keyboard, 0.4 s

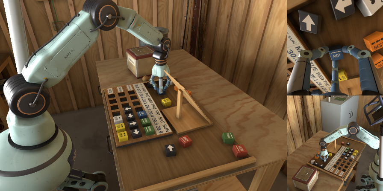R 71 545 933, 0 100 0, 84 0 -54, 41, tips 0 -28 147, 25 15 147, -24 14 147. Base. Camera 586, -2 53 85, 100 4 0

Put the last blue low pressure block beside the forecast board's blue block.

> a3 r28 s5 q1 x16 thumb 0 3 -1 index -4 -2 -2 middle 4 -2 -2
